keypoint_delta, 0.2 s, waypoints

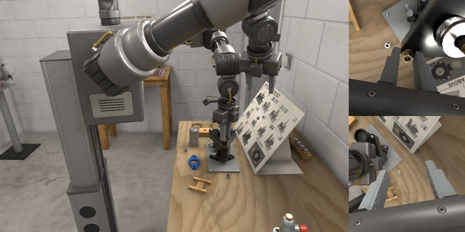R 267 245 751, 23 91 36, 84 0 -55, 56. L 185 476 853, 0 100 0, 72 0 69, 21. Base. Camera 630, -1 41 91, 100 3 0

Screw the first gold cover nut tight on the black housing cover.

R500500500 L499500500485500486516500515
